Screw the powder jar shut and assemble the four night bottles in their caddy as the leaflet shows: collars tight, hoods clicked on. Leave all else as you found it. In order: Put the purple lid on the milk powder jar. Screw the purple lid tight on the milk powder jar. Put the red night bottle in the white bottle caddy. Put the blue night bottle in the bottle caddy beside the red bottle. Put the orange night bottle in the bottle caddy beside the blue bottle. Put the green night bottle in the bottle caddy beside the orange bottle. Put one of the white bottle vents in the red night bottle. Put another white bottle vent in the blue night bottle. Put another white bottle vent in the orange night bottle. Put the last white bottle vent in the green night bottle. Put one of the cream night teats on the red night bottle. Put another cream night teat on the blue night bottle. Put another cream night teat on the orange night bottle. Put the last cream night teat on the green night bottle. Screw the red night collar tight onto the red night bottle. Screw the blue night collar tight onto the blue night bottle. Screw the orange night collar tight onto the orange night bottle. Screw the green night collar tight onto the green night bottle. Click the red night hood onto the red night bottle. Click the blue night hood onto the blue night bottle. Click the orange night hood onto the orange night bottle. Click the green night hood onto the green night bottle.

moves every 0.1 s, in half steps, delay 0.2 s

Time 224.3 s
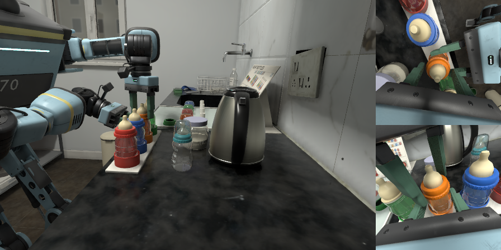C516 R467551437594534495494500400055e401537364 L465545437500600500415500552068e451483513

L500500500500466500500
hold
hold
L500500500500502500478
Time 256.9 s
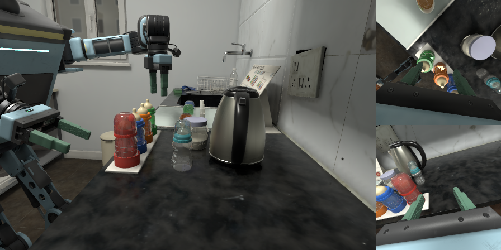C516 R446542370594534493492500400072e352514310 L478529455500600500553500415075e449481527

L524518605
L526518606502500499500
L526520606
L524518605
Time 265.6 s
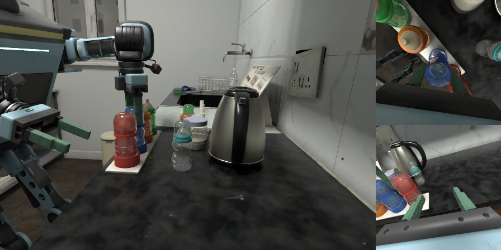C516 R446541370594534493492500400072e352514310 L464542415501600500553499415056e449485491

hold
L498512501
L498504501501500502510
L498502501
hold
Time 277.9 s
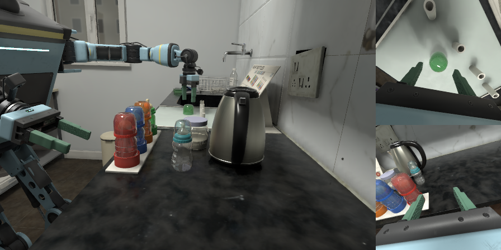C516 R446542370594534493492500400072e352514310 L504549543500600500554500416075e430492566

L499520498
L499540498
L501552497
L502554499
L500546500
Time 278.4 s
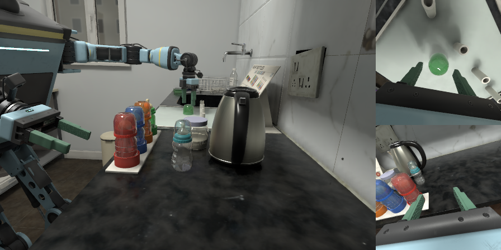C516 R446542370594534493492500400072e352514310 L504555543500600500554500416075e430494566

L500534500e503504497
L500518500
hold
hold
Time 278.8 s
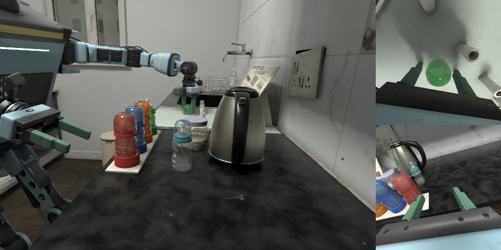C516 R446542370594534493492500400072e352514310 L504564543500600500554500416075e431497565

L500500500500500500470
hold
hold
hold
hold
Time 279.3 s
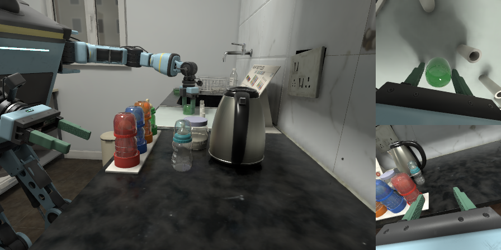C516 R446542370594534493492500400072e352514310 L504564543500600500554500416058e431496565

hold
L499480498
L495460493
L487448473
L477448447
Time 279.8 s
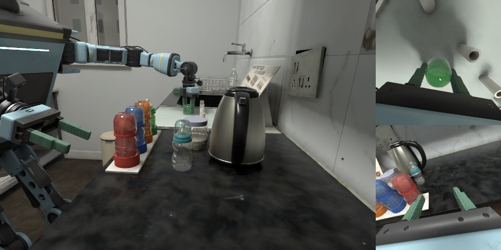C516 R446542370594534493492500400072e352514310 L504563543500600500554500416056e431496565

L469450426
L464456418
L462462414
L461466412
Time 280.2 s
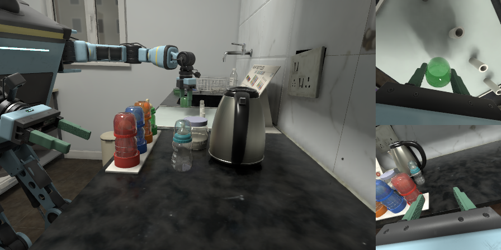C516 R446542370594534493492500400072e352514310 L500552533500600500554500416056e430492566

L461466412e513484484
L461466412e517480478
L461468410e521484472
L461468410e524484467
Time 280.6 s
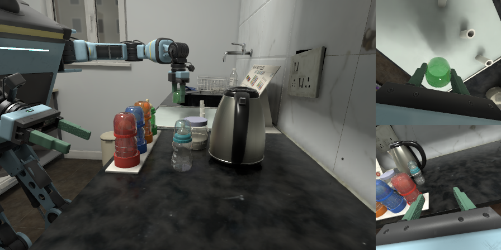C516 R446542370594534493492500400072e352514310 L491544514500600500554500416056e432489564

L461468412e523480465
L463464411
L461468412
L461468412498500501500
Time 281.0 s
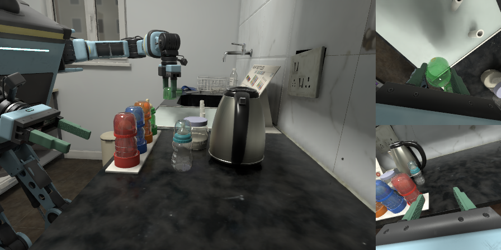C516 R446541370594534493492500400072e352514310 L482536494500600501554500416056e437485557

L461468412
L461470412
L463478416
L468490424e519484443
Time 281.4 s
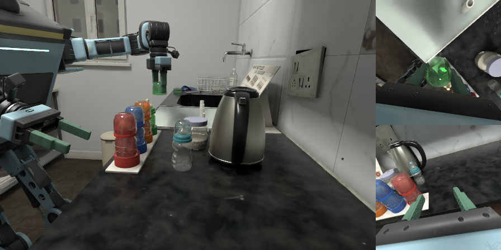C516 R446542370594534493492500400072e352514310 L474529475500600500554500416056e443482546

L477506447
L486516471
L495514487
hold
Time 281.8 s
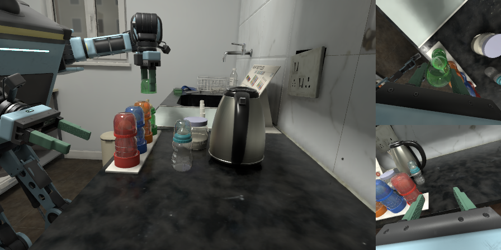C516 R446542370594534493492500400072e352515310 L467527459500600501554500416056e447479534

hold
hold
L501518502
L501536502
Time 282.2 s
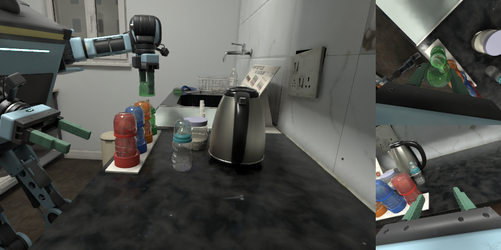C516 R446542370594534493492500400072e352515310 L466528457500600500554500416056e447480533

L499546503
L500544500
L500536500
L500528500
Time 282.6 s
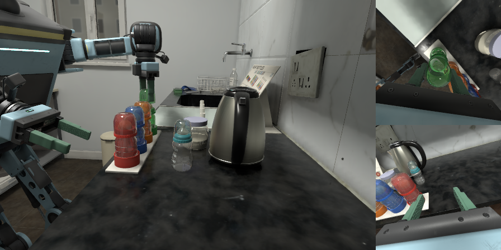C516 R446542370594534493492500400072e352515310 L466536458500600500554500416056e448483533

L500524500
L500522500
L500520500
L500524500
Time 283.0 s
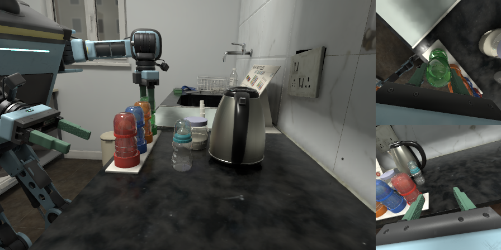C516 R446542370594534493492500400072e352515310 L466542458500600500554500416056e448486533

hold
hold
L499512503
L499504503501500502510
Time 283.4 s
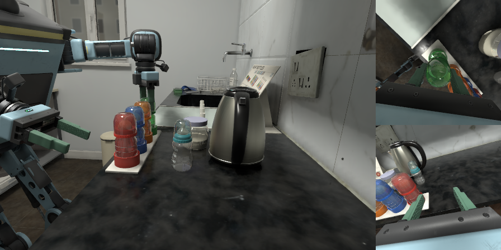C516 R446542370594534493492500400072e352515310 L466543457501600500554500416056e448487533

L498502501
L500502500
hold
hold
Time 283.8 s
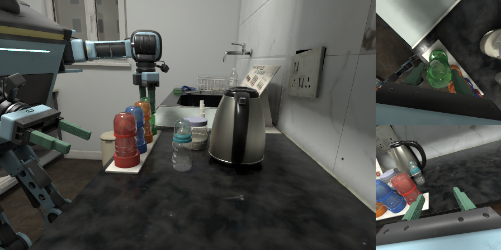C516 R446542370594534493492500400072e352515310 L466543458500600500554501416066e448487533

hold
L500480500
L500456500e496470501
L501432502
L503420512
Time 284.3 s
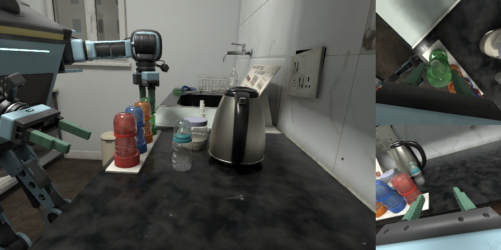C516 R446542370594534493492500400072e352515310 L466541458500600500554500416066e448486533

L510430541
L520446574
L525464591
L526476595
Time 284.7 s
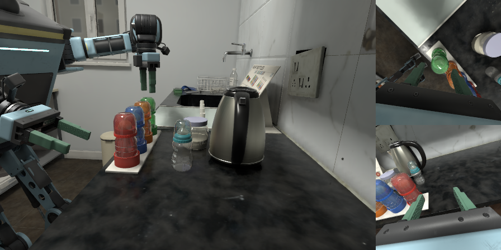C516 R446542370594534493492500400072e352514310 L467526462500600500554500416066e446479536

L524482589
L521486580e467498554
L518490562
L512494542
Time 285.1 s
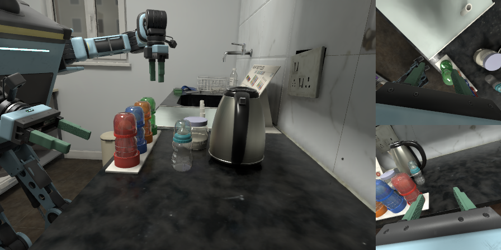C516 R446542370594534493492500400072e352514310 L473520482500600500554500416066e440479550

L505498519
L502498506
hold
hold
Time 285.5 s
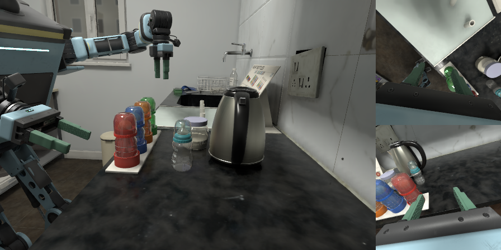C516 R446542370594534493492500400072e352514310 L476518491500600500554500416066e436479556

hold
hold
hold
hold
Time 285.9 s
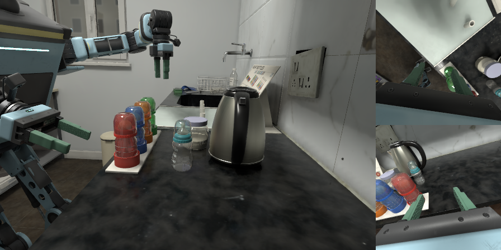C516 R446542370594534493492500400072e352514310 L476518491500600500554500416066e436479556

hold
hold
hold
hold
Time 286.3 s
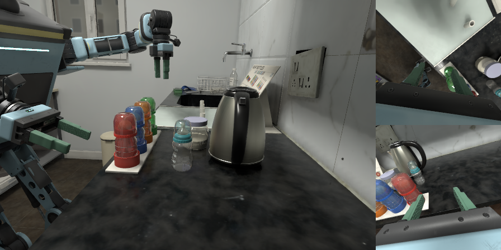C516 R446542370594534493492500400072e352514310 L476518491500600500554500416066e436479556

done
